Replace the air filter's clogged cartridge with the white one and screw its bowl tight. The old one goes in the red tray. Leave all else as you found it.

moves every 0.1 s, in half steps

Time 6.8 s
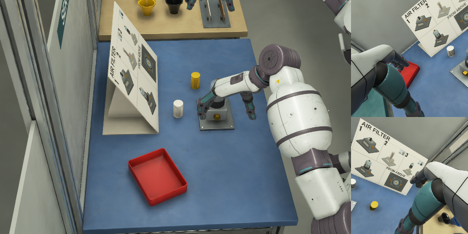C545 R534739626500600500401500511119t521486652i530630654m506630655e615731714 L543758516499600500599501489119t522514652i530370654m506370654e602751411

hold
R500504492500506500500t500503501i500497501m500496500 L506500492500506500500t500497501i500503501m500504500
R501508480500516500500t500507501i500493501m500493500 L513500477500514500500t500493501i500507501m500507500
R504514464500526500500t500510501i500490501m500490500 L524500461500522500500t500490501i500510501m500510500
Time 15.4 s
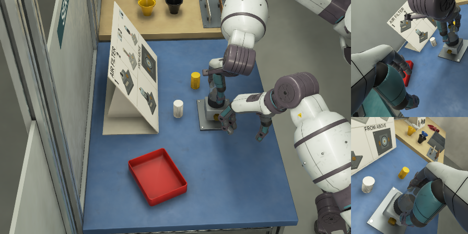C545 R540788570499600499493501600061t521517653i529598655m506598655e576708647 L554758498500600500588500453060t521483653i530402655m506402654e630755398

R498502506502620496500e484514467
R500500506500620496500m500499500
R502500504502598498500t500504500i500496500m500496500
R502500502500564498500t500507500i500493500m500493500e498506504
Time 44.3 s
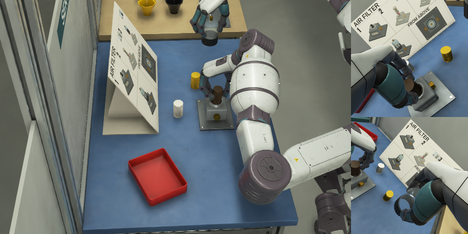C545 R536764625500600500408500460046t522524653i529591655m506591655e630735723 L538787572500600500599500488025t521474653i530427654m506432655e562757454

L496444494t501481497i499509497m501502498e502466500
L485436479500502500500t501486498i500508498e511466485
L470446455500504500500t501489498i500507498e526476457
L452472430500506500500t501490498
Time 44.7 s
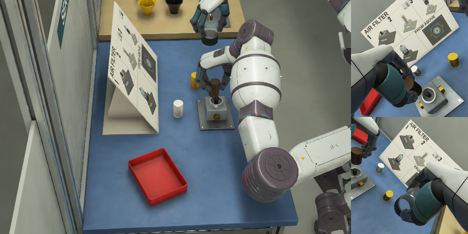C545 R536764625500600500408500460046t522524653i529591655m506591655e630735723 L534776566500600500599500486023t521472653i530426655m506431654e564752451

L441498413500508500500i499508497m500504498
L435508407502510500500
L437508407502510500500t501488498i499508497e558520423
L437506407500508500500t502486497i500509497m500504498e556516429
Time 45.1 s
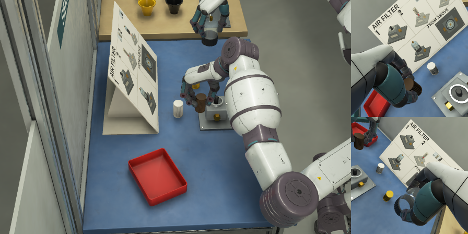C545 R536764625500600500408500460046t522524653i529591655m506591655e630735723 L522777548500600500598500480023t521472653i530426654m506431654e574756436

L439506407500508500500t502485497e555514437
L437508407500510500500e551516445
L437508407500510500500e549514449
L437508407500508502500e546512456
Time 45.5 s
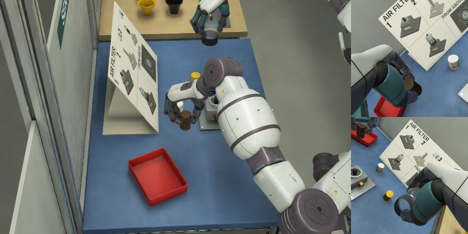C545 R536764625500600500408500460046t522524653i529591655m506591655e630735723 L509778529501600500596499473023t521472653i531426654m506432654e585758425

L437508409500508502500
L437506409500508502500
L437506409500510500500
L437508407500508500500
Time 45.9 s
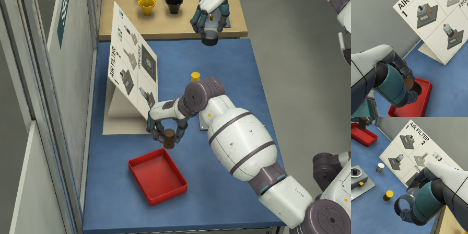C545 R536764625500600500408500460046t522524653i529591655m506591655e630735723 L496779511500600500594500467023t521472653i531426654m506432654e591761419

L441520413500508500500e525506481
L450538424500506502500
Rt501534490 L463552444500506502500
L480558471
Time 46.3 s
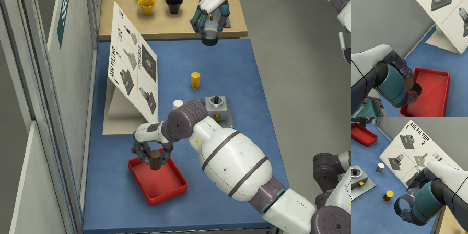C545 R536764625500600500408500460046t521524653i529590655m506591655e630735723 L487787497500600500593500463023t521472653i531426654m506432654e596763416

L493542490
L500522500t502488498
Lt502490499i499507498m500503499
hold
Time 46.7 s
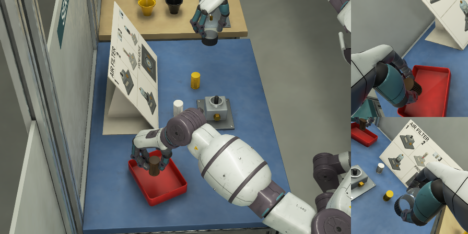C545 R536764625500600500408500460046t520524653i529590654m506591655e630735723 L486791496500600500593500463023t522472653i530426655m506432654e597765415

hold
L506518508t501490498
L513538515
L511554513
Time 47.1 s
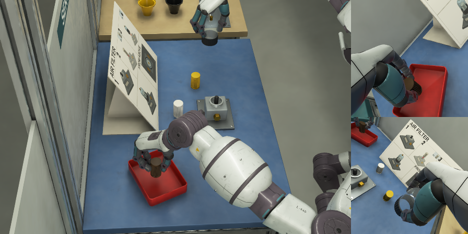C545 R536764625500600500408500460046t520524653i529590654m506591655e630735723 L488796498500600500593500463023t522472653i530426655m506432654e597766414

L504554506t500493499i500506498m500502499
L502546500t500498500i500502500m500501500e506508496
Rt503535490i500478494 L502532500t500501500i500499500m500499500
L500516500
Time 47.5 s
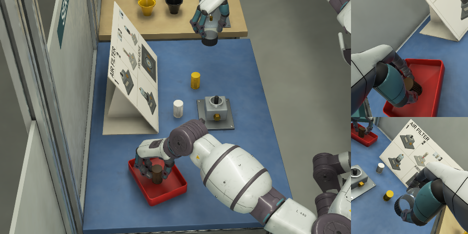C545 R536764625500600500408500460046t520524653i530590654m506591655e630735723 L488804498500600500593500463026t522474654i530425655m505431654e598769414

Lt500501500i500499500m500499500
Li500499500m500498500
Lt500503500i500497500m500497500
Lt500505500i500491500m500491500
Lt500506500i500487500m500485500
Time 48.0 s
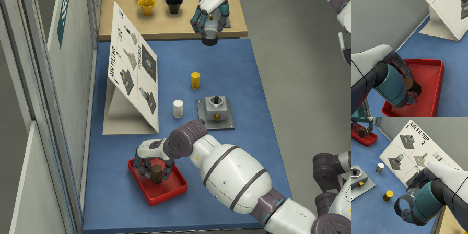C545 R536764625500600500408500460046t520524653i530590654m506591655e630735723 L488805498500600500593500463032t521477654i530421655m505427654e598769414

Lt500507500i500486500m500481500
Lm500485500
Lt500502500
Lt500499500
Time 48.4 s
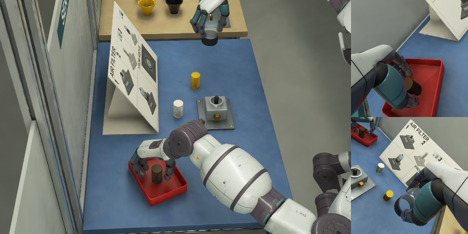C545 R536764625500600500408500460046t520524653i530590654m506591655e630735723 L488805499500600500593500463055t521483654i530407655m505408654e598769414

Lt500497500
Rt504535490 L500484500t500498500i500499500m500499500
L500458500t500498500
L500426504t500498500
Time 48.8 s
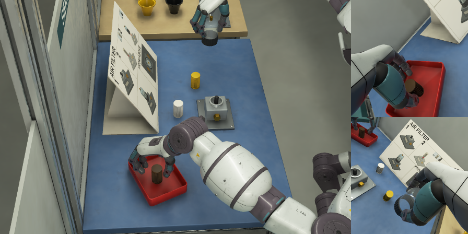C545 R536764625500600500408500460046t521524653i530590654m506591655e630735723 L488800498500600500593500463053t521480654i530407655m505406654e598768414

L503402512500498500500e481468513
L508406536500496500500t500502500i500496500m500496500e473468519
L516428569500492500500t500505500i500493500m500494500e458472532
L521466599500488498500e452484539
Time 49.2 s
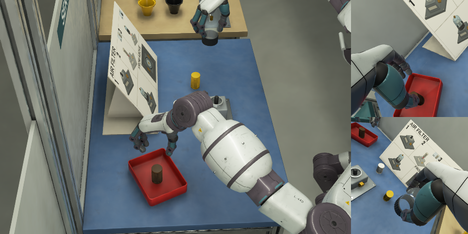C545 R537764625500600500408500460046t521524653i530590654m506591655e630735723 L491783508500600500594500467060t521482654i530402655m505402654e593763417

L524488613498486498500e444490547
L524498615500486500500e443492553
L526504615500486500500e441496557
L526500615500486500500e439492563
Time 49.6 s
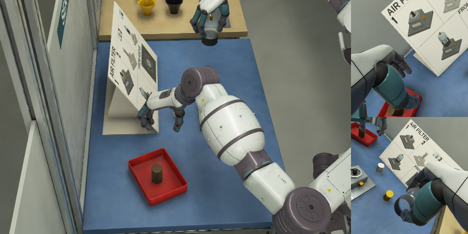C545 R536764625500600500408500460046t521524653i530590654m506591655e630735723 L495783531500600500597500477064t521484654i530400655m505400654e582761428

L528502617500486500500e436492573
L526502617500488500500e440492573
L526504617500488500500e438494583
L526510613498490500500e442496583
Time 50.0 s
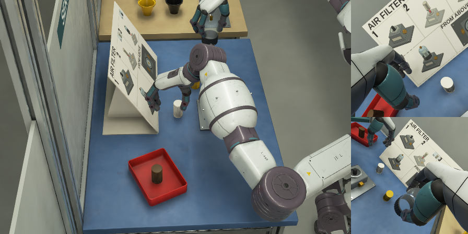C545 R536764625500600500408500460046t521524653i530590654m506591655e630735723 L501783554500600500599500486064t521484654i530400655m505400654e569759442

L526520609498492500500e448502581
L521526591e460504570
L516528569500498500500e472510549
L510518542e484506531
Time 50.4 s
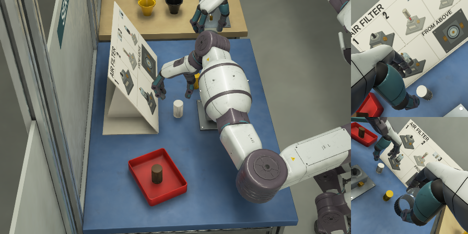C545 R536764625500600500408500460046t521524653i530590654m506591655e630735723 L505788571500600500599500489064t521484654i530400655m505400654e560760457

hold
Rt505535490 L502500504
L500500500
hold
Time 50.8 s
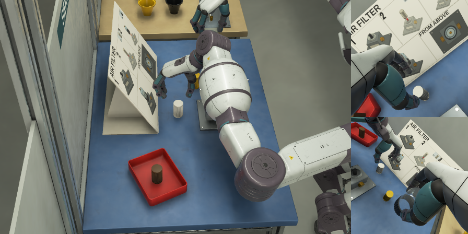C545 R536764625500600500408500460046t522524653i530590654m506591655e630735723 L505789572500600500599500489064t521484654i530400655m505400654e559760459

L500504500t500496500i500502500m500502500
L500522500t500493500i500505500m500505500
L500542498
L500558498t500495500i500505500m500505500
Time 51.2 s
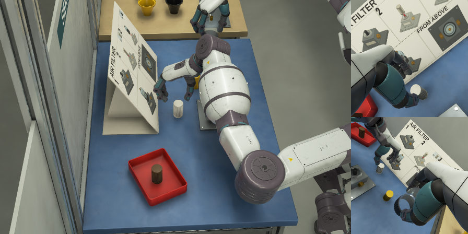C545 R536764625500600500408500460046t522524653i530590654m506591655e630735723 L505794572500600500599500488053t522478654i530404655m505405654e560763458

L502562498t500499500i500502500m500501500e506528492
L502556500t500494499i500505499m500502500e506524492
L502544500t500499500i500503500m500503500e504518496
L502526500t500496500i500505500m500505500
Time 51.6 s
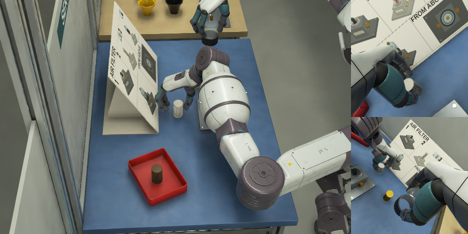C545 R536764625500600500408500460046t522524653i530590654m506591655e630735723 L505805572500600500599500488046t522475653i530408655m505408654e561768457

L500508500t500497500i500504500m500505500
Lt500496500i500505500m500505500
Lt500496500i500505500m500505500
Rt502536490i499477494 L500500500t500496500i500505500m500505500
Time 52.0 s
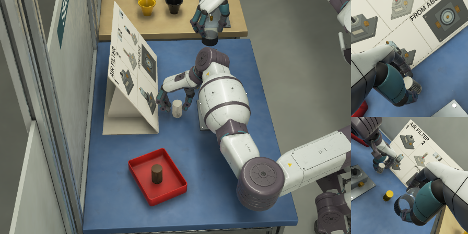C545 R536764625500600500408500460046t522524653i530590654m506591655e630735723 L505805572500600500599500488036t522470653i530414655m505414654e561768457

Lt500496500i500505500m500505500
Lt499496500i500505500m500505500
Lt499495500i500505500m500505500
Lt499500500i500502500m500505500
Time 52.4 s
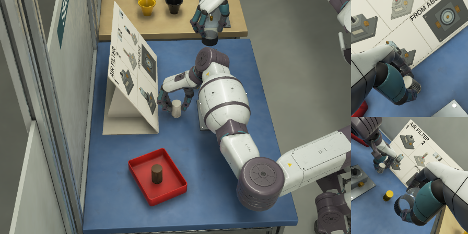C545 R536764625500600500408500460046t522524653i530590654m506591655e630735723 L505805572500600500599500488027t521467654i530419655m506420654e561768457

Lt500501500i500500499m500505500
Lm500505500
Lm500505500
Lt501496499m500500499
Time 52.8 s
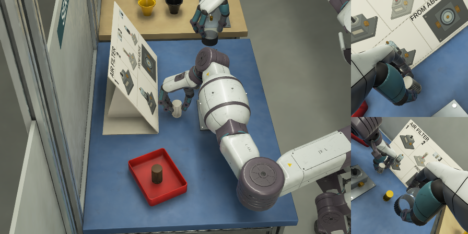C545 R536764625500600500408500460046t522524653i530590654m506591655e630735723 L505805572500600500599500488026t521469654i530419654m505425655e561768457

Lt501491498i500503500m500500499
Lt500491498
Li500504499m501502499
Lt500492499i499506499m501503499
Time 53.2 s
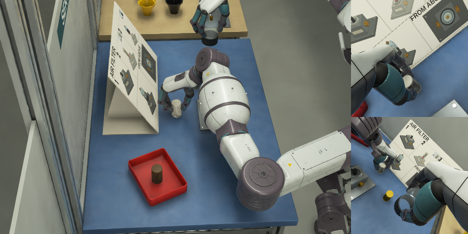C545 R536764625500600500408500460046t522524653i530590654m506591655e630735723 L505805572500600500599500488024t521466653i530419654m506424654e561768457

L500488500t501491498i499507498m500504499
L500464500m500504499
L500432500
L504408500e494454508
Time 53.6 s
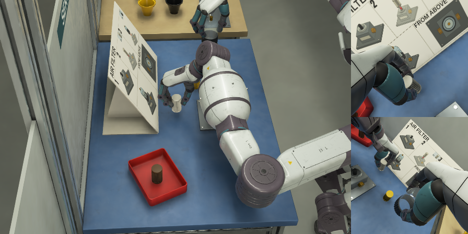C545 R536764625500600500408500460046t522524653i530590654m506591655e630735723 L505796572500600500599500488024t521466653i530419654m506425654e560766458

L520402499e496448506
L546410500e500452500
L572432498e504464494
L592452499t500489498e506468492
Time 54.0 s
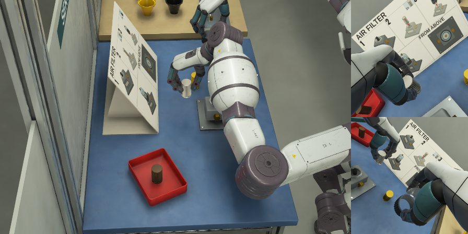C545 R536764625500600500408500460046t522524653i530590654m506591655e630735723 L516780572500600500599500488024t521466653i530419654m506425654e560757458

L600476499t500488497i500508498e505482490
L600494499t501486497m500504498e505488490
L586508500
L566512501
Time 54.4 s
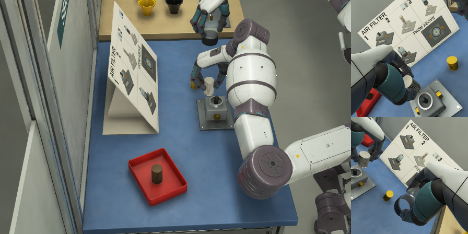C545 R536764625500600500408500460046t522524653i530590654m506591655e630735723 L534779572499600500599501489023t521465653i530419654m505425654e561754456

L542512500t501487497i500509498
L520506499500500498500
Lt500492498i500506498m501503499
hold
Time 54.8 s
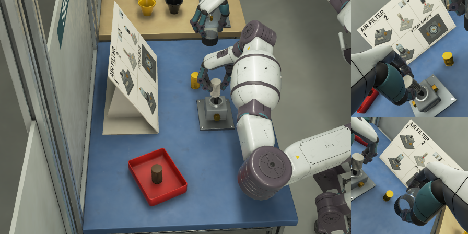C545 R536764625500600500408500460046t522524653i530590654m506591655e630735723 L538780571500600500599500488023t521466653i530420654m506424654e561754455

hold
L506506500504500500500t501491498m500503499
L512512497506500502500
L510518495
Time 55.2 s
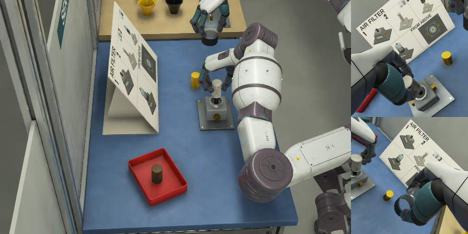C545 R536764625500600500408500460046t522524653i530590654m506591655e630735723 L540781571499600503599501489024t521466653i530420654m506424654e562756454

L506522498502500502500
L502526500
L500530502
L500534500
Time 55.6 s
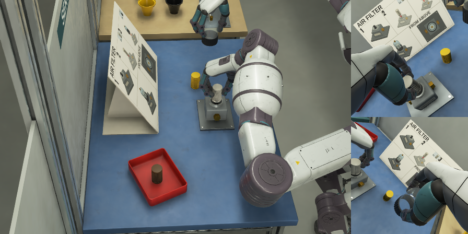C545 R536764625500600500408500460046t522524653i530590654m506591655e630735723 L540787571499600503599502489024t521466653i530420654m506424654e563759453

L500534500e502514496
L502522500
L502508500502500500500
Lt501490498
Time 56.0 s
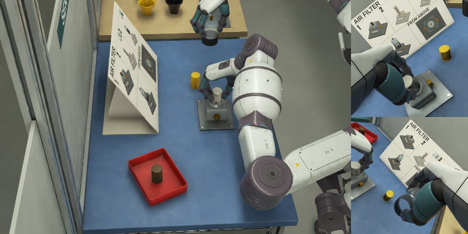C545 R536764625500600500408500460046t522524653i530590654m506591655e630735723 L540790571499600504599502489023t521466653i530419654m506425654e563761452

L500504500t501489498i500507499
Lt501487497i500508498m500504499
Lt501494499i500504499m500502499
L500502500t500501500i499500500m500501500
Li500499500m500499500
Lt500501500i500499500m500499500
Lt500501500i500499500m500498500
Rt502535490i500478494 L500500500t500501500i500499500
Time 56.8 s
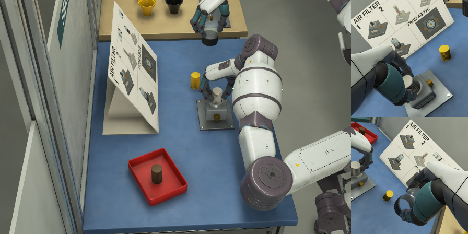C545 R536764625500600500408500460046t522524653i530590654m506591655e630735723 L540790571499600504599502489027t521468653i530418654m506423654e563761452

Lt500505500i500495500m500494500
Lt501508500i500491500m500488500
Lt501510500i500488500m500485500
Lt501509500i500489500m500487500
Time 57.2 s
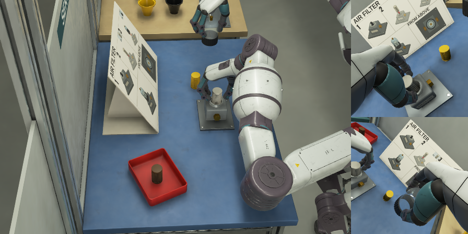C545 R536764625500600500408500460046t521524653i531590654m506591655e630735723 L540790571499600504599502489044t521475653i530409654m506412654e563761452

L500486500498500500500t500499500i500499500m500499500
L500462502t500499500i499500500m500499500
R501500486500496500500 L500434498496500498500t500502500i500497500m500497500
R504500462500488500500 L501414490496502498500t500506500i500494500m500493500e500446506
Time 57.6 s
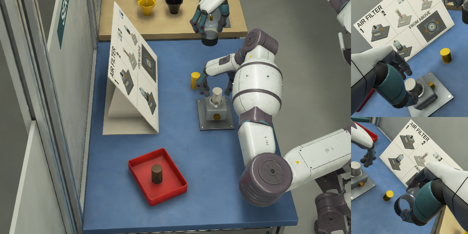C545 R536764624500600500409500459046t521524653i531590654m506591655e630735723 L540784571499600502599501489050t521477653i530405654m506407654e562758454

R506498430500478500500e463484478 L504416466496506498500i500496500e517448479
R509498405500472500500e448482469 L511436433498512500500i500499500
R510498389500468500500e438478459 L517462405498516498500
R510500383500466500500e432482453 L519480393500518500500
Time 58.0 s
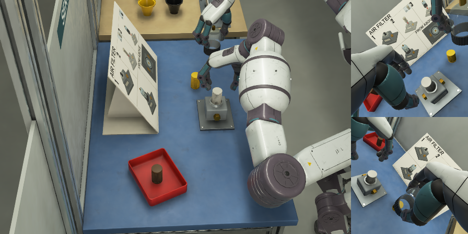C545 R538764607500600500417500444046t521524653i531590654m506591655e620732717 L542771560500600500598500482060t521482653i530401654m506402654e569751443

R510498385500466500500e429484450 L516486391500518500500
R512498387498466500500e429488446 L519490393500518498500
R510500387498466500500e429492444 L519488395500518498500
R510502389498466500500e429494438 L519488393500518498500
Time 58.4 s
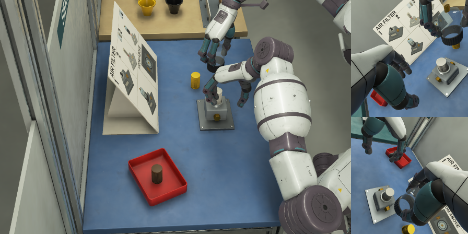C545 R540763584500600500433500426046t521524653i531590654m506591655e606729706 L546768538500600500595500469060t521482653i530401654m506402654e588754422

R509520405500472498500e437506447 L519488393500518500500
R507544436500480498500e456518466 L519488393500518498500
R502566468498490500500e477526487 L519488397500518498500
R502574492 L519488401500518498500
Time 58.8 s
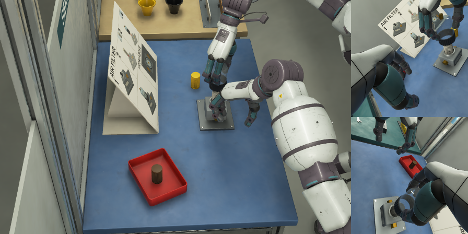C545 R542771570500600501445501416046t521524653i531590654m506591655e596731698 L550766517500600500590500457060t521482653i530401654m506402654e611756406

R500570500 L516488415500514500500
R500560502 L513492435500510500500
R500542500 L506496460500506500500
L501500482
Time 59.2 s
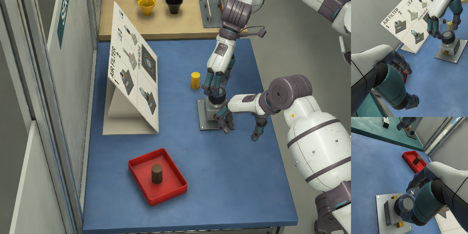C545 R542783570500600500445500416046t521524653i531590654m506591655e595737699 L552764503499600500586501450060t521482653i530401654m506402654e628757398

hold
L500500502500500498500
hold
R500500500t504536490i498478495 L500500500
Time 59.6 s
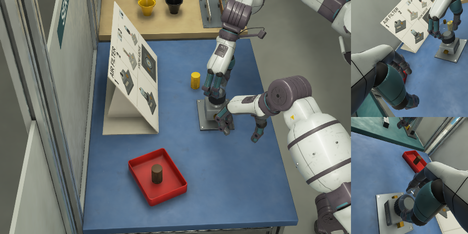C545 R542784570500600500445500416046t521524653i531590654m506591655e595737699 L552764502500600500586500450060t521482653i530401654m506402654e628757398

R498502500
R498508500
R498514500
R498518500
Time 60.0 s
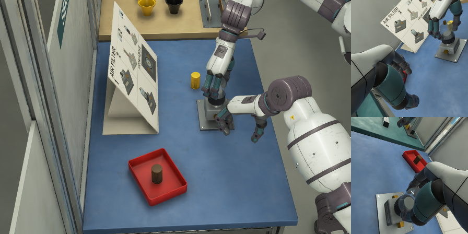C545 R542785570500600500445500416046t522524653i529591655m506591655e595738699 L552764502500600500586500450060t521482653i530401654m506402654e628757398

R498516500500504500500t503534490e500500500
R498510500500526500500e502482496
R496504498500552500500e502464492
R496504498500568500500
